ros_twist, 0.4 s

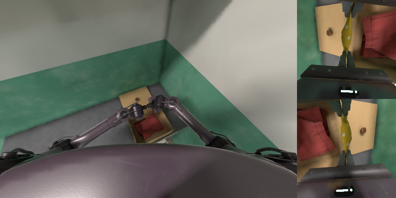R 487 -18 166, 36 24 -90, 82 38 42, 4. L 440 85 167, 41 11 -91, -83 -37 -42, 3. Base. Head 0 58. Camera 124 0 856, 53 0 -85, 0 -100 0

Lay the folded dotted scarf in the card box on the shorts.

right_twist: {linear: {x: -0.049, y: -0.023, z: -0.054}, angular: {x: -0.02, y: 0.03, z: -0.02}}
right_gripper: {position: 0.001}
left_twist: {linear: {x: -0.047, y: -0.022, z: -0.055}, angular: {x: -0.02, y: 0.02, z: 0.00}}
left_gripper: {position: 0.001}
cmd_vel: {linear: {x: 0.000, y: 0.000}, angular: {z: 0.000}}
head: {pan: 0.00, tilt: 0.00}
